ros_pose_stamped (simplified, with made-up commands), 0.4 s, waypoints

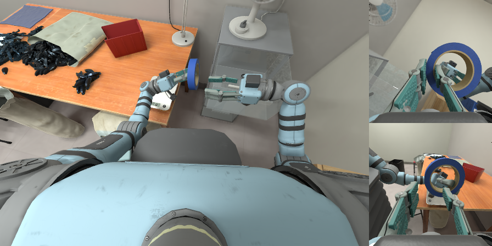R 368 -83 315, 23 95 -21, 97 -22 6, 50. L 457 -17 288, 2 -89 46, -84 23 49, 15. Camera 79 2 655, 40 1 -92, 4 -100 0
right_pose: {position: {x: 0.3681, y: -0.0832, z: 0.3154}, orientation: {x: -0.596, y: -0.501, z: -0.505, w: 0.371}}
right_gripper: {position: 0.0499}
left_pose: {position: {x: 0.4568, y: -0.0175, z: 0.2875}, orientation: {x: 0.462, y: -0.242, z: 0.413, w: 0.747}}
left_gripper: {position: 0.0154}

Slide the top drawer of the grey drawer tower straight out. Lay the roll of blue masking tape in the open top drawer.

right_pose: {position: {x: 0.3664, y: -0.0750, z: 0.3247}, orientation: {x: -0.588, y: -0.494, z: -0.492, w: 0.411}}
left_pose: {position: {x: 0.4567, y: -0.0175, z: 0.2877}, orientation: {x: 0.462, y: -0.242, z: 0.412, w: 0.747}}
left_gripper: {position: 0.0000}
